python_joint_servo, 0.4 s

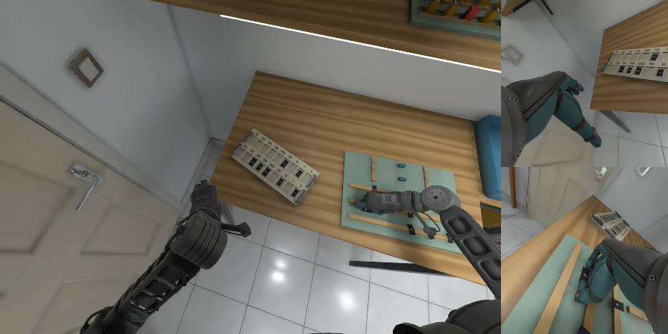R joints -49 44 29 106 91 -63 -82, 256 -463 6, 0 0 -100, 53 85 0, 18, tips 17 23 107, 17 69 108, 7 43 67, -10 41 59. L joints 15 20 -51 136 -6 -107 52, 368 48 179, 0 0 -100, -100 0 0, 96, tips 15 12 123, 21 -106 124, 4 -106 125, -13 -107 122. Torso joints 555. Base. Head -15 66. Camera 217 -16 756, 39 -11 -92, -27 -96 0
right.servo_j([-0.848, 0.762, 0.506, 1.846, 1.591, -1.096, -1.425])
right.gripper.move(0.018)
right.move_thumb(0.017, 0.023, 0.107)
right.move_index(0.017, 0.069, 0.108)
right.move_middle(0.007, 0.043, 0.067)
right.move_ring(-0.010, 0.041, 0.059)
left.servo_j([0.256, 0.350, -0.892, 2.371, -0.101, -1.860, 0.908])
left.gripper.move(0.096)
left.move_thumb(0.015, 0.012, 0.123)
left.move_index(0.021, -0.106, 0.124)
left.move_middle(0.004, -0.106, 0.125)
left.move_ring(-0.013, -0.107, 0.122)
torso.move(0.555)
base.move(0.000, 0.000, 0.000)
head.move(-0.269, 1.160)

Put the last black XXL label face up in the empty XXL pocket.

right.servo_j([-0.894, 0.755, 0.578, 1.941, 1.576, -1.104, -1.315])
right.gripper.move(0.004)
right.move_thumb(0.017, 0.028, 0.105)
right.move_index(0.018, 0.063, 0.106)
right.move_middle(0.007, 0.044, 0.063)
right.move_ring(-0.010, 0.042, 0.056)
